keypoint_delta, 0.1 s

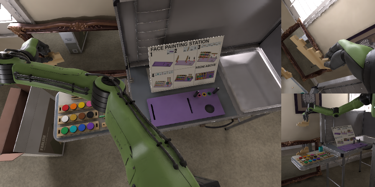R -388 501 395, 23 90 37, -39 -27 88, 4, tips 16 38 124, 24 57 125, 7 56 126, -10 43 56. Base. Camera 1691, -2 91 41, 100 2 0

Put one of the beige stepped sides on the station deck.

R502499500498499505502501497t502520492i498491496m498487493r500499501 B451500503
